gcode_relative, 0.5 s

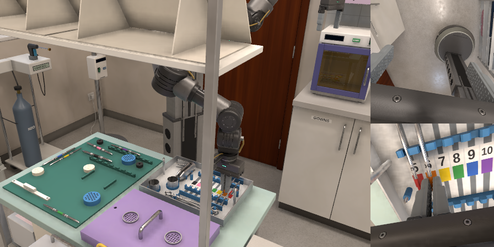R 578 -283 33, 0 0 -100, -91 -41 0, 5. L 400 411 511, 0 0 -100, 0 -100 0, 110. Base. Camera 1314 -957 760, -75 50 -43, 55 83 1

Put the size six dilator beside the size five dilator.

T1 G91 G1 X0.3 Y0.0 Z-1.9 A-0.1 B-0.1 C0.0 S19.5
